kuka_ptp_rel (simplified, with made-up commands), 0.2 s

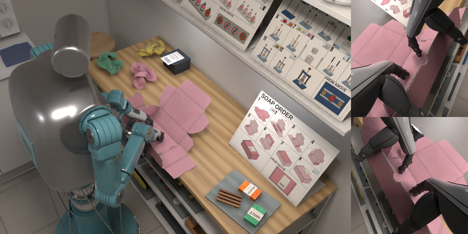R joints -4 7 -31 120 -4 -75 9, 336 -71 821, -5 -3 -100, 92 39 -6, 96, tips 15 -12 123, 21 105 125, 4 106 125. L joints 5 15 -42 118 -2 -78 23, 339 59 821, -7 3 -100, -92 38 8, 96, tips 16 11 123, 21 -105 124, 3 -106 124. Torso joints 362. Base. Camera -255 -1020 2170, 42 56 -72, 81 -58 2

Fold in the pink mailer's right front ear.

L: SET_middle({middle_x 1.1, middle_y 0.4, middle_z 1.0})
